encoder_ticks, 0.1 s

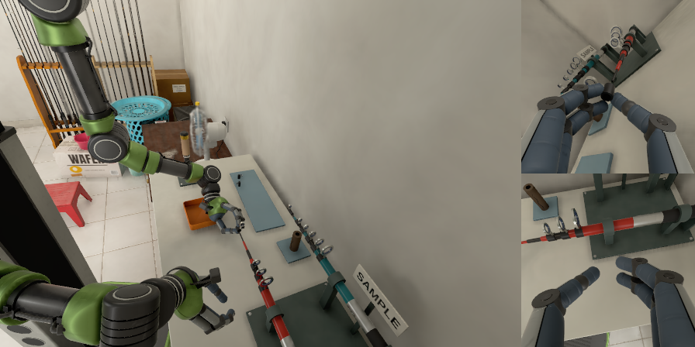R joints 13 -13 116 52 -91 53, 482 -180 177, 61 16 -78, 28 -96 2, 20, tips 0 -19 145, 12 18 146, -12 17 147. L joints 19 -3 67 63 -78 -73, 495 126 79, 68 -73 5, -39 -42 -82, 4, tips 0 11 146, 12 -14 146, -12 -6 145. Torso joints 707. Base. Camera 512 -446 747, 5 79 -61, 100 0 9
2191,1895,3367,2636,1011,2647,20,0,-19,145,12,18,146,-12,17,147,2260,2011,2808,2766,1163,1218,4,0,11,146,12,-14,146,-12,-6,145,707,0,0,2048

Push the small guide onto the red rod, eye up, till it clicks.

2191,1895,3367,2636,1011,2646,20,0,-20,146,12,18,146,-12,18,147,2234,2002,2836,2746,1185,1239,0,0,8,144,12,-7,143,-12,-6,144,707,0,0,2048
